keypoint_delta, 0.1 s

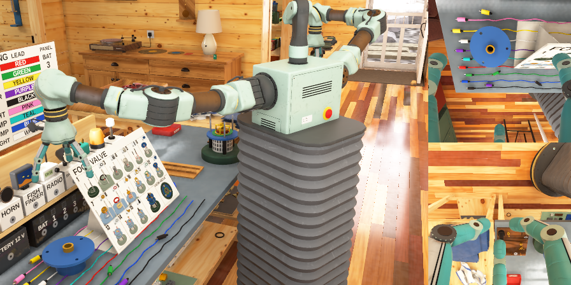R 460 430 2092, 0 100 0, -79 0 -61, 30, tips 0 -23 146, 20 12 147, -20 12 147. L -421 514 1127, 1 100 1, -15 -1 99, 142, tips 0 82 147, 71 -41 147, -71 -41 146. Base. Camera 1601, 0 36 93, 100 1 0

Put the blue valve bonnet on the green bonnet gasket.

R500500500503500503496500497t500500500i499499501m500499501 L486557476501501497496497496t500501500i499500500m500500500 B500500500
